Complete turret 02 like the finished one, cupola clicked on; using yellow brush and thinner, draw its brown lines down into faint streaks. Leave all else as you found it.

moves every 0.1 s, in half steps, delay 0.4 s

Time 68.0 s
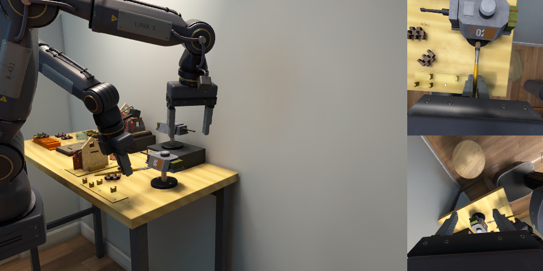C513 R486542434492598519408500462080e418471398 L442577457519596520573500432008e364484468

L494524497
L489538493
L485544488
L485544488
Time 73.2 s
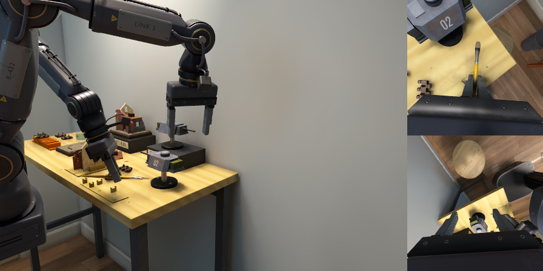C513 R486542434492598519408500462080e418471398 L435583456535594500509497400008e359479483

L482508518499538494500
L480508516499540494500
L480508516499540496500
L480510518501540496500
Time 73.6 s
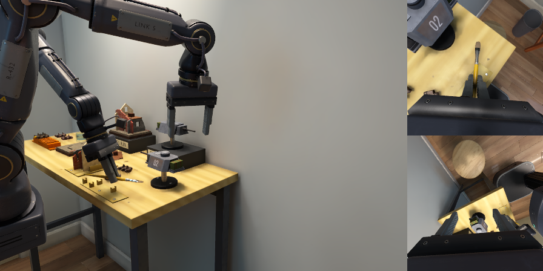C513 R486542434492598519408500462080e418471398 L431585460536593489477497403008e358480495

L482510518501538496500
L482508514501534496500
L487504510500524498500
L491502505500516498500
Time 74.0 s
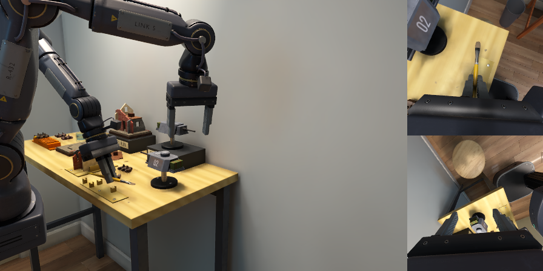C513 R486542434492598519408500462080e418471398 L428587464534591478451498413008e356483508

hold
L498500502
L498498500500500500500
hold
